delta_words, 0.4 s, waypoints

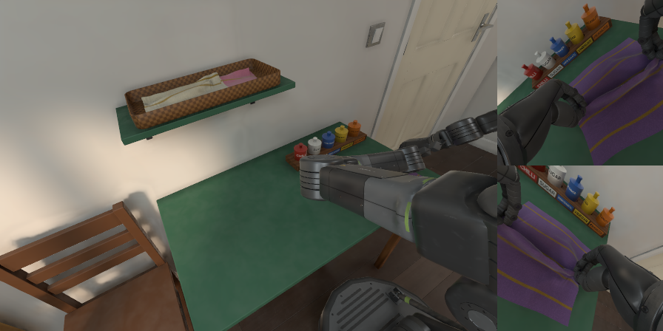R 556 639 666, -4 100 -3, -51 0 86, 0, tips 18 50 120, 24 59 125, 6 51 123, -10 43 56, -22 42 51. L 386 639 581, 5 100 1, 38 -1 -92, 0, tips 17 -47 121, 23 -58 125, 5 -52 123, -10 -43 56, -22 -42 51. Base. Camera 1416, -7 66 75, 100 10 0

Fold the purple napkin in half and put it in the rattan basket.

R right 1 up 5 near 3t501519490i497484494m499491496r500500500l500500500 L right 1 up 4 near 2 cw 1t501481490i497516494m500509495r500500500l501501501 B500500500
